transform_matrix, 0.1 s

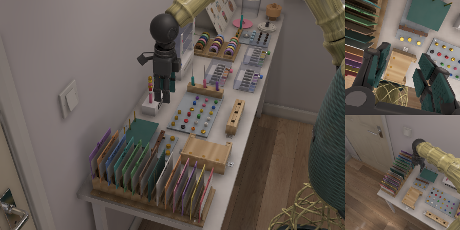R 695 7 293, -1 0 -100, -4 -100 0, 52. Base. Camera 425 1062 1091, 17 -75 -64, -97 -23 1
matrix: 0.999 -0.039 -0.008 0.695 -0.039 -0.999 0.002 0.007 -0.008 -0.002 -1.000 0.293; gripper: 0.052
base: 0.000 0.000 0.000

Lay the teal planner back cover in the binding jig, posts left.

matrix: 0.998 -0.057 0.000 0.730 -0.057 -0.998 0.002 -0.015 0.000 -0.002 -1.000 0.255; gripper: 0.032
